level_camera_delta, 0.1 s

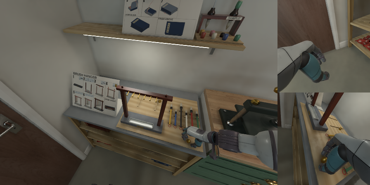R 328 708 274, 0 100 -1, -55 1 84, 33, tips 21 31 153, 30 84 155, 6 85 154. L -329 1172 75, -1 97 25, 97 7 -22, 40, tips 21 -27 153, 30 -88 154, 6 -88 155. Base. Camera 1537, 0 70 72, 100 0 0

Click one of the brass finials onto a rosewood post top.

R501501500500500500493t500505500i500495500m500495500 L500500500500500500499t500500500i500500500m500500500 B500500500
